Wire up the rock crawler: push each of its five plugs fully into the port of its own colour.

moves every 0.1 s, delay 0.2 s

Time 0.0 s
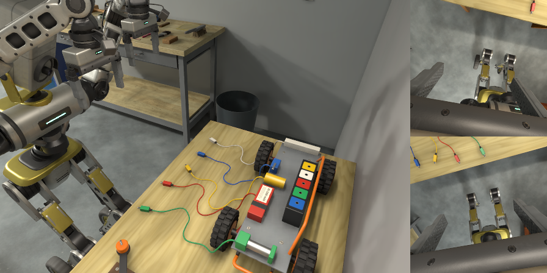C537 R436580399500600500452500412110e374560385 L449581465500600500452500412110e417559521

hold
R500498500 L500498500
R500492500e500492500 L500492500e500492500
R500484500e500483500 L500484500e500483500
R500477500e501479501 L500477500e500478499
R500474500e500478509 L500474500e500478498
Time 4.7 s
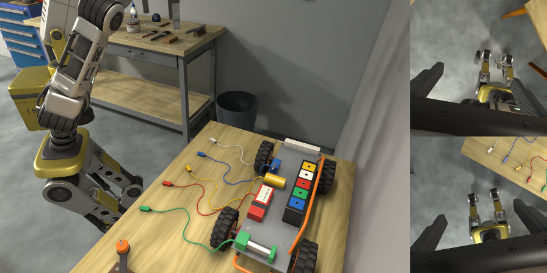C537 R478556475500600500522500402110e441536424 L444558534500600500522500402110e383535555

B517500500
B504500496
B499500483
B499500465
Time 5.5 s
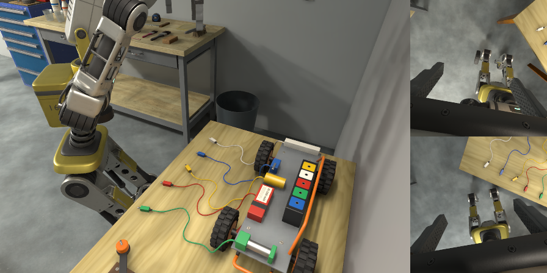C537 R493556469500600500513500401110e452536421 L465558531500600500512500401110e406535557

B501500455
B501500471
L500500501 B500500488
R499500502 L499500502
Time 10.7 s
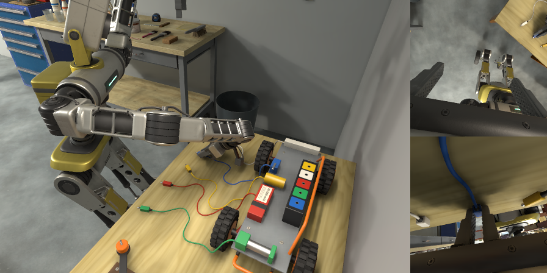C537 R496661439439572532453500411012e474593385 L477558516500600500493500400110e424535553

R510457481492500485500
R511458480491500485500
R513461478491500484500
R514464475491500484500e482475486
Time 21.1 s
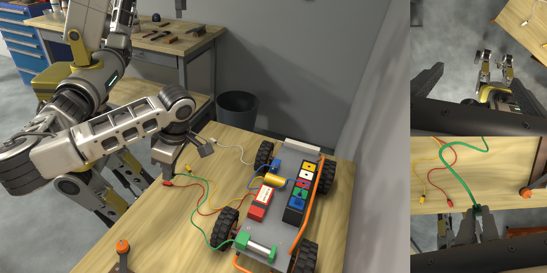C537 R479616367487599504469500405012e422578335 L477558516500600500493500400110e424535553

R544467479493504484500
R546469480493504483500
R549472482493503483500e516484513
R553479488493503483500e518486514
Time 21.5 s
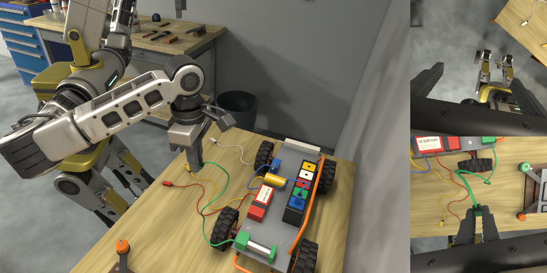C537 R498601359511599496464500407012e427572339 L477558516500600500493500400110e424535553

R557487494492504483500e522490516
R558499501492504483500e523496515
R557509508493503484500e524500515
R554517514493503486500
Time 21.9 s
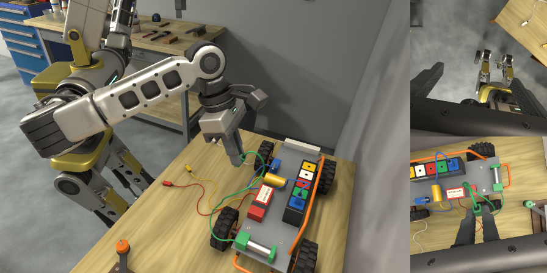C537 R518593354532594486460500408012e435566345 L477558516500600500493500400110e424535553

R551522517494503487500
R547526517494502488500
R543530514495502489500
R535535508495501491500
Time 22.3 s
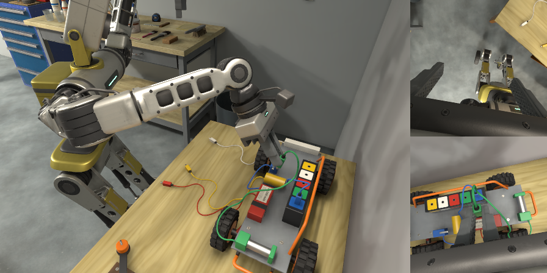C537 R544599360551582474455500411012e446567353 L477558516500600500493500400110e424535553

R526538503496501492500
R517535499497500494500
R510529498498499496500
R504516499
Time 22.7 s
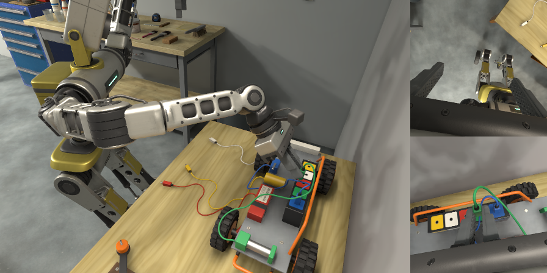C537 R557614363561572468453500412012e455573358 L477558516500600500493500400110e424535553

R501506499
hold
hold
hold
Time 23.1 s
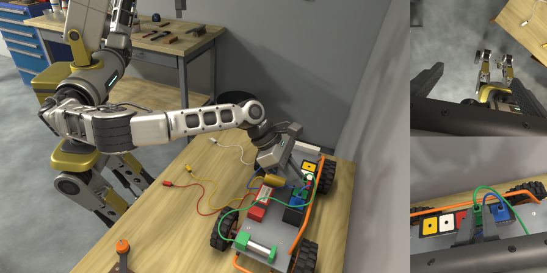C537 R559619363563570467454500411012e456576358 L477558516500600500493500400110e424535553

R499503501
R499506500
R500507499
R500506500
R500508500
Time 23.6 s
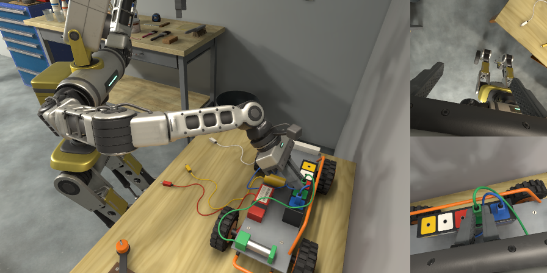C537 R559621363563571467454500411012e456577358 L477558516500600500493500400110e424535553

R500510500501500501500
R500514500
R500518500501501503500
R500522500
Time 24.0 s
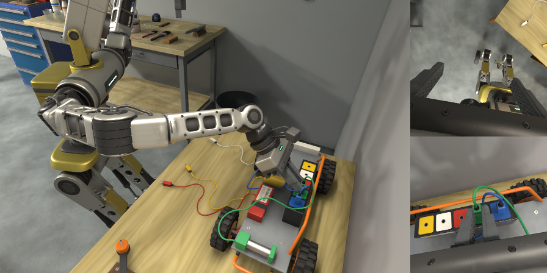C537 R559622363563570467454500411012e457577357 L477557516500600500493500400110e424535553

R500525500502500504500
R500525500
hold
hold
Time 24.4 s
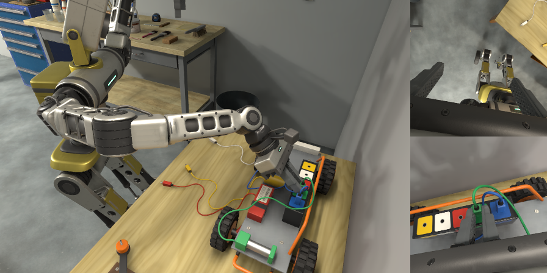C537 R559624363564569466453501412012e457578357 L476557516500600500493500400110e424535553

hold
R500511500501499504500e501499502
R500503500500499503514
R500501500
R500501500501500501500
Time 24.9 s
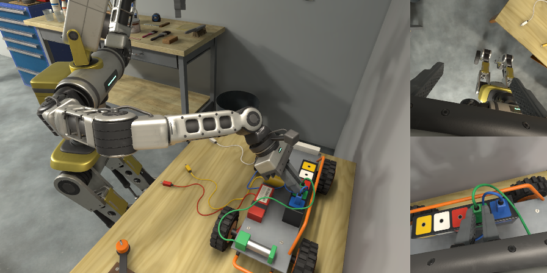C537 R559624363564569467453501412012e457578358 L476558516500600500493500400110e424535553

hold
R498499501
R493492504501500502500
R485484508502500504500
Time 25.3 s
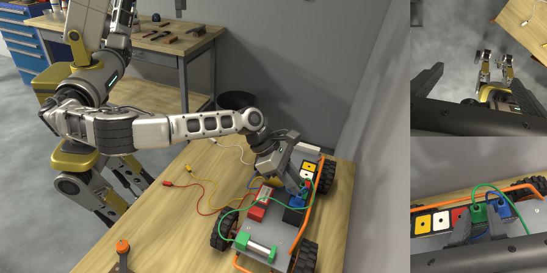C537 R559624363563571467454500411026e457577358 L477557516500600500493500400110e424535553

R474478514504500508500
R464477518506499511500
R458486520508498514500
R456497520509498516500
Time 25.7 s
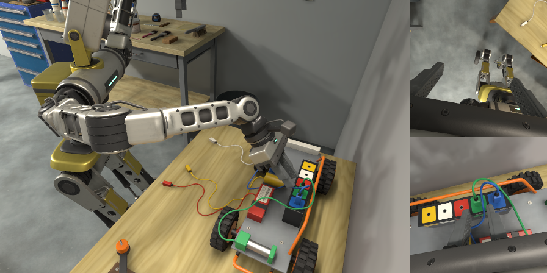C537 R552618366558576469453500411026e454574356 L477558516500600500493500400110e424535553

R455504520508497517500
R455505520508497517500e489495493
R454505520508497517500
R454505520508497517500
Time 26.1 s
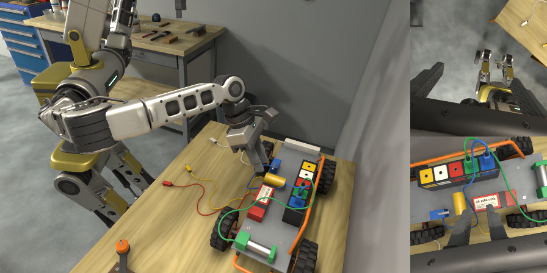C537 R534615375541589481457500410026e448570352 L477558516500600500493500400110e424535553

R455506520508497518500
R456506519508498518500
R457508519507498517500
R458511518507497517500e496502496
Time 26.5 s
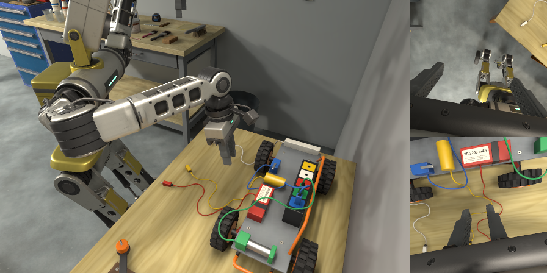C537 R514617383518598493461500408026e444570349 L477558516500600500493500400110e424535553

R460514517507497518500
R463516516507498518500
R466519515507498518500
R469521514507497517500
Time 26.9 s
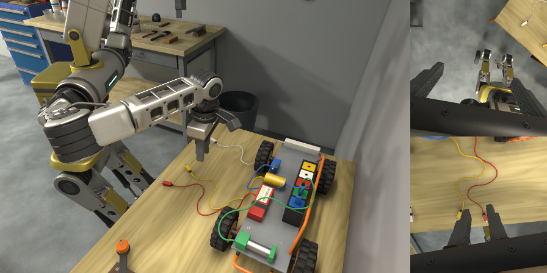C537 R496622390492600503465500406026e442571347 L477558516500600500493500400110e424535553

R471525513506497517500
R473528511506498518500
R475531510506498518500e510514503
R478533509505497517500
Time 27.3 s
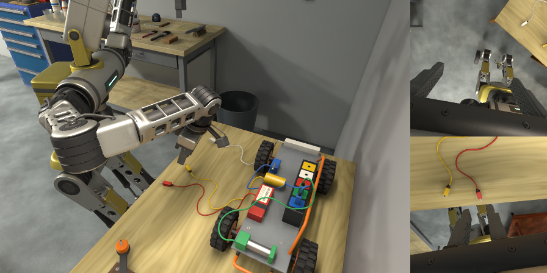C537 R482631396467594511468500405026e444577346 L477558516500600500493500400110e424535553

R481534508505497516500
R484535507505498516500
R487530505504499513500
R491522503503499509500
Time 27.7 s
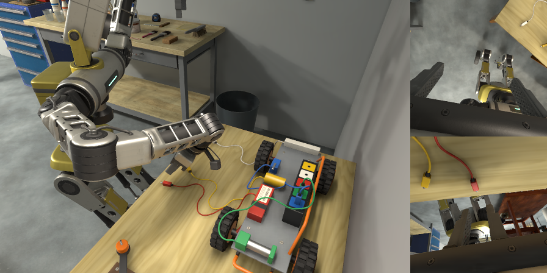C537 R472645400443581516472500404026e449584347 L477558516500600500493500400110e424535553

R496511502
hold
hold
R500500500500500500500
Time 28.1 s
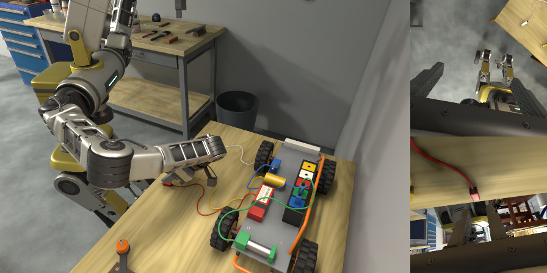C537 R468655402432571519474500403026e452591350 L477558516500600500493500400110e424535553

R500501500
R500509500
R500517500e505504504
R500518500
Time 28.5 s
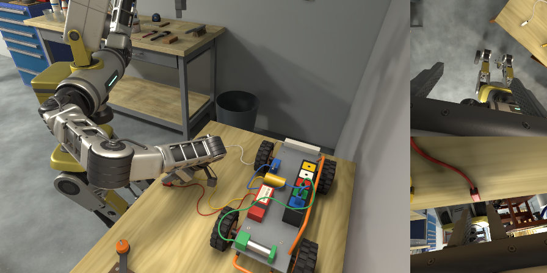C537 R468655402432571519474500404026e452591350 L477558516500600500493500400110e424535553

R500513500
R500507499
hold
hold
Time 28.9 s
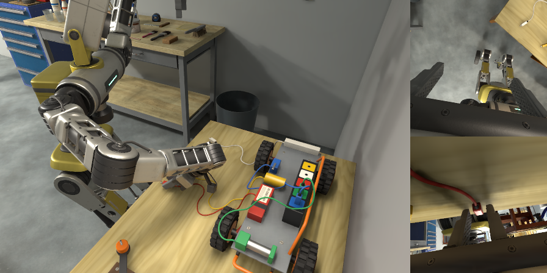C537 R468662402432571519474500403026e454593351 L477558516500600500493500400110e424535553

R500500500500500500474
hold
hold
hold
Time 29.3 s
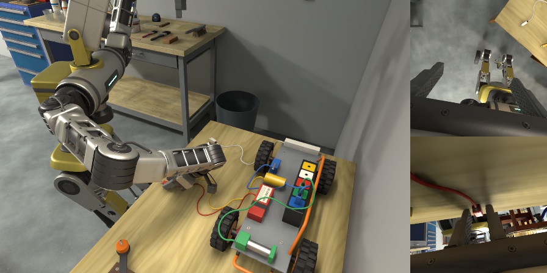C537 R468662402432571519474500403013e454594351 L477558516500600500493500400110e424535553

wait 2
R503490500499501496500
R507478499497501492500
R511466497496502488500
R514460496496502485500
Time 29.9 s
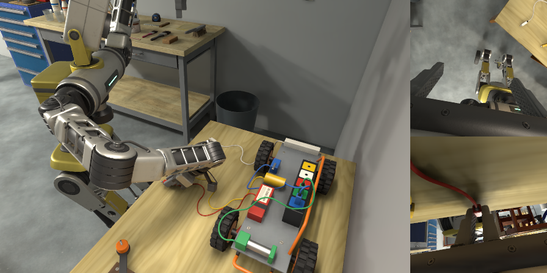C537 R469659402435574518473500404012e453593350 L477558516500600500493500400110e424535553

R517458495495502483500e484473493
R520458494494502483500
R523461494494503483500
R526464493494503483500
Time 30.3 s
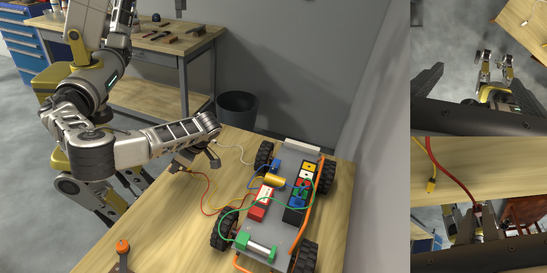C537 R474645400451586515471500404012e447583347 L477558516500600500493500400110e424535553

R529467491494502483500
R532470490494502483500
R535474488493503483500e499484506
R538477487493503483500e501485508
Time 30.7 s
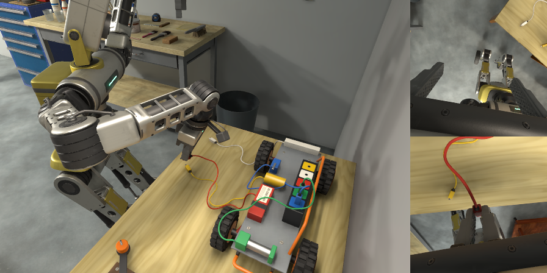C537 R487627397479597508466500406012e443575346 L477558516500600500493500400110e424535553

R542481487493503483500e504489509
R546484486493503483500e507493509
R549486484493502483500e509493510
R550489483492502483500
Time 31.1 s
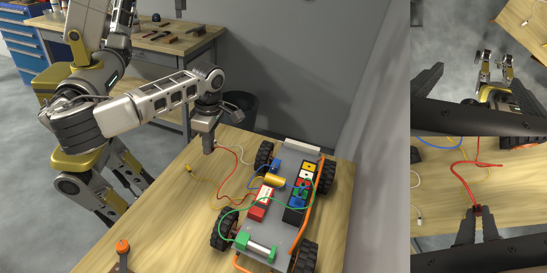C537 R505617391504600498462500407012e444569349 L477558516500600500493500400110e424535553

R551490482492503483500
R552491483492503483500
R552490483492503483500
R552492483492503483500
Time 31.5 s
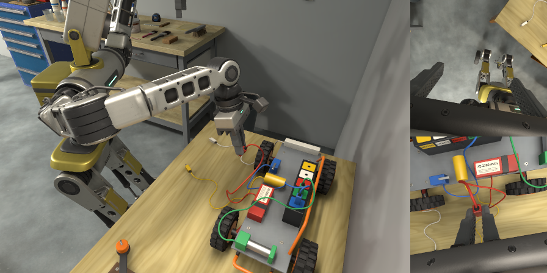C537 R524612385525596488459500409012e448567354 L477558516500600500493500400110e424535553

R551497482492502483500
R548504482492502484500e515506514
R542513483492502486500
R534521486493501488500
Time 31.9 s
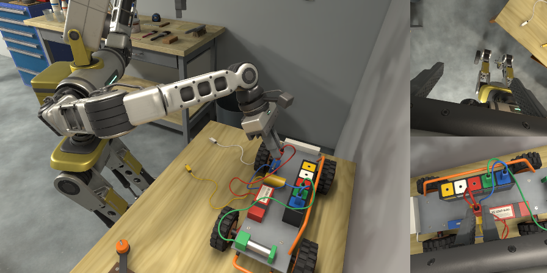C537 R549609377550583475455500411012e455568361 L477558516500600500493500400110e424535553

R524525489496500491500
R516522492497500494500
R508513496
R502505499
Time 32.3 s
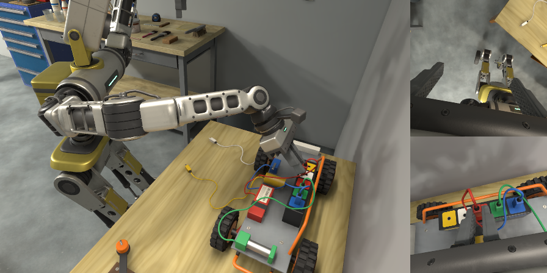C537 R561616372561573468453500412012e460573365 L477558516500600500493500400110e424535553

hold
hold
hold
hold
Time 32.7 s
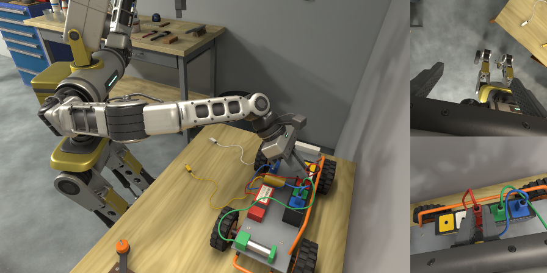C537 R563619371562571467453500412012e461575365 L477558516500600500493500400110e424535553

R500503500
R500506500
R500507500
R500506500
R500507500
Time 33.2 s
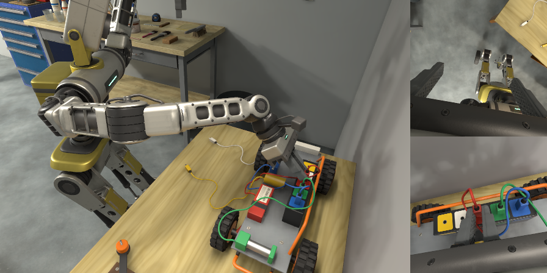C537 R563621371562571467453500412012e461575365 L477558516500600500493500400110e424535553

R500510500
R500514500501500502500
R500518500
R500522500
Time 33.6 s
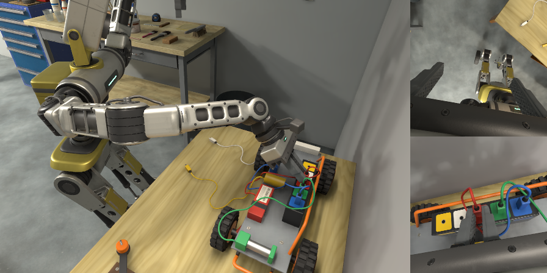C537 R563622371563570467453500412012e461576364 L477557516500600500493500400110e424535553

R500525500502499504500
R500525500
hold
hold
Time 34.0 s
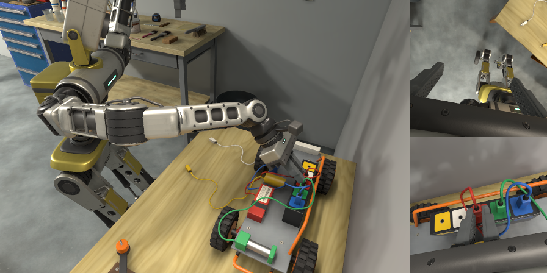C537 R563624370564569467454501411012e461577364 L476557516500600500493500400110e424535553

R500512500501500503500
R500504500500500502514
R500502500
hold
hold
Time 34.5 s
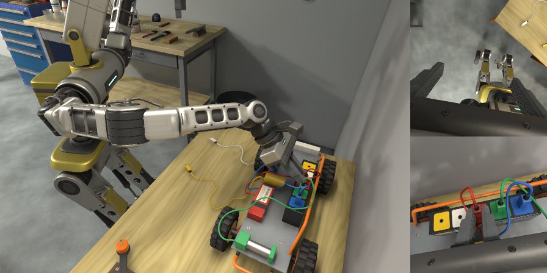C537 R563624371563570467454500411024e461577364 L477558516500600500494500400110e424535553

R499498501
R492491504501500502500
R484483509503500505500
R473477516505501509500
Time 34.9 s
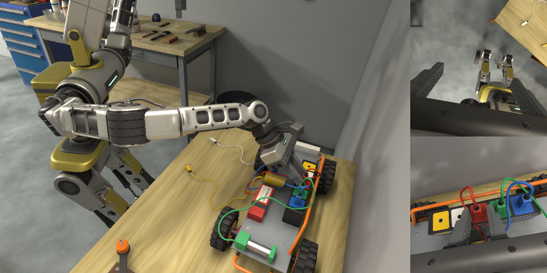C537 R563624371563571467454500411026e461577364 L477558516500600500493500400110e424535553

R464478521507503512500
R461488524508505514500
R462498525509507516500
R463504524510508516500e499492504
